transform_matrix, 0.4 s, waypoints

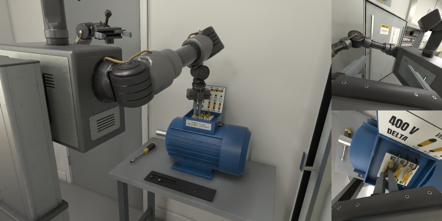R 647 -213 302, 0 0 -100, 64 -77 0, 9. L 370 61 673, -46 -89 -7, -88 46 -6, 110. Base. Camera -394 -632 701, 81 47 -33, 51 -86 2
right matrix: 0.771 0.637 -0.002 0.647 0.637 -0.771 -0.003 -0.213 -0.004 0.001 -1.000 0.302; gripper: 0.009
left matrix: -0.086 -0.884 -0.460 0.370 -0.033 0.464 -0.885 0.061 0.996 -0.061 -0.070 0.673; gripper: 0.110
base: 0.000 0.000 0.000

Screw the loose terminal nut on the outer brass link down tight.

right matrix: 0.991 -0.131 0.001 0.648 -0.131 -0.991 0.000 -0.213 0.001 -0.001 -1.000 0.304; gripper: 0.007
